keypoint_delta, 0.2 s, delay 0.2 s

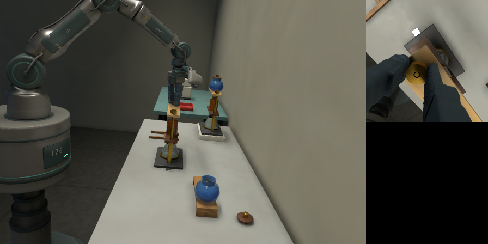R -4 299 1291, 0 100 0, 61 0 -79, 26. Base. Camera 557, 3 29 96, 100 -10 0

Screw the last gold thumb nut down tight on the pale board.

R502500498492499510505499489 B500500500
